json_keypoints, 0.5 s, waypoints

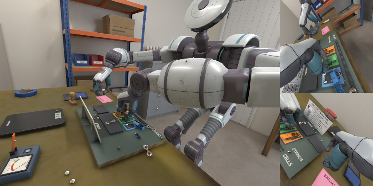R 680 -234 71, 0 0 -100, 91 42 0, 3, tips 24 41 133, 27 75 136, 9 54 93. L 637 2 31, 1 -4 -100, -17 98 -5, 0, tips 22 -49 133, 28 -65 136, 9 -56 79. Base. Camera 918 526 357, -53 -79 -31, -84 53 9
{"right": {"points": [679.4, -234.0, 191.4, 669.2, -238.9, 71.4, 689.9, -229.2, 71.4], "thumb": [24.4, 41.4, 133.2], "index": [27.0, 74.7, 135.7], "middle": [8.7, 54.5, 92.9]}, "left": {"points": [636.1, 6.8, 151.3, 635.6, 11.3, 30.9, 639.1, -8.3, 31.9], "thumb": [22.4, -49.3, 133.1], "index": [28.0, -64.6, 136.1], "middle": [9.0, -55.6, 78.9]}, "base": [0.0, 0.0, 0.000]}

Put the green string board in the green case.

{"right": {"points": [679.3, -234.0, 191.5, 669.2, -238.9, 71.5, 689.8, -229.3, 71.6], "thumb": [24.4, 41.7, 133.2], "index": [26.9, 74.9, 135.8], "middle": [8.2, 54.5, 93.0]}, "left": {"points": [637.5, 6.7, 157.7, 636.7, 11.3, 37.4, 640.2, -8.3, 38.3], "thumb": [27.0, -66.6, 123.0], "index": [31.7, -46.6, 123.8], "middle": [9.0, -55.6, 78.8]}, "base": [-0.1, 0.0, 0.000]}
